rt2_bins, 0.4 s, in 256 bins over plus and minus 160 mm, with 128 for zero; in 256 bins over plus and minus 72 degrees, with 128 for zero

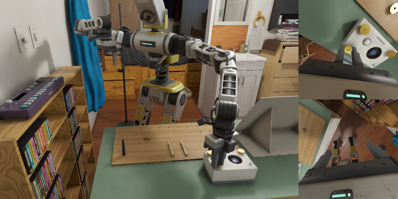R 320 -119 327, 0 0 -100, 0 -100 0, 110. L 440 593 84, 0 0 -100, -92 39 0, 22. Base. Camera 1013 748 569, -71 -58 -40, -63 78 0

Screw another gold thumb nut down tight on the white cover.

0 128 128 128 128 128 128 0 128 128 128 128 128 92 219 128 128 128
